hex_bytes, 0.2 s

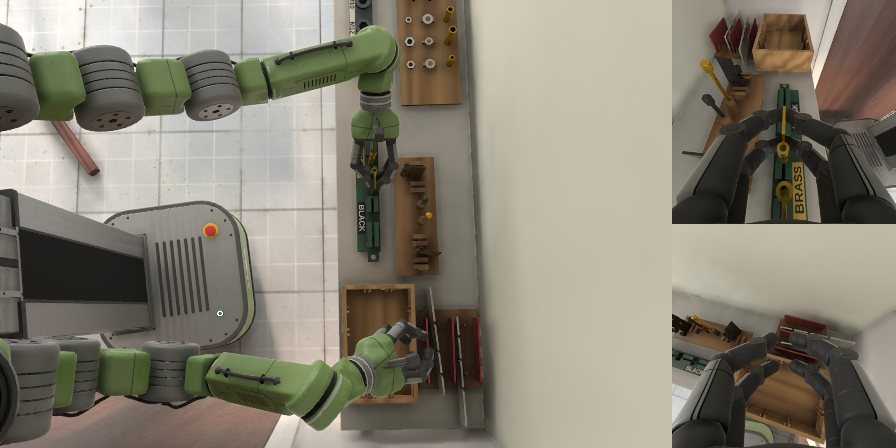R 135 1041 -67, 64 74 21, 31 0 -95, 12, tips 18 -14 147, 18 14 147, -18 14 146, -18 -14 146. L 76 1178 254, 2 59 -81, -100 0 -2, 0, tips 18 6 146, 18 -6 146, -18 -6 145, -18 6 145. Camera 1261, 0 99 14, 100 0 0

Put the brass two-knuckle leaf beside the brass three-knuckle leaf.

800800800800800800E8A8008008008008008008008008008008008007CE8067C3800800800FFF800800800800800800800800800800800800
